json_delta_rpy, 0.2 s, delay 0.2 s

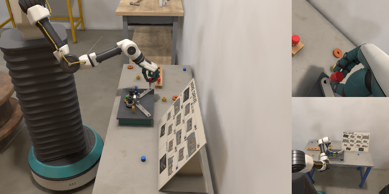R 531 -405 928, 0 0 -100, 97 -26 -1, 13, tips 15 33 124, 24 63 126, 5 60 125, -10 42 56, -22 41 51. Base. Camera 89 -1609 1696, 27 78 -57, 94 -33 0

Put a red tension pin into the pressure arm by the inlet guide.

{"arm": {"position": {"x": 0.1, "y": -0.5, "z": -5.3}, "grip": 0.00}}
